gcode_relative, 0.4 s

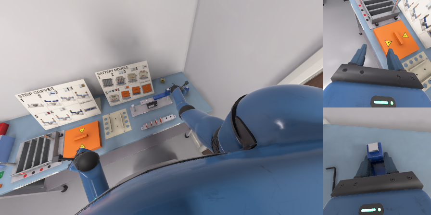R 656 -531 23, 26 -72 -64, -94 -34 0, 39. L 364 352 180, 43 61 -67, 82 -57 0, 59. Base. Camera 95 -29 809, 51 -22 -83, -41 -91 0

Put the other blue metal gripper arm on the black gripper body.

T1 G91 G1 X0.5 Y-0.2 Z2.7 A0.0 B0.0 C0.0 S0.0
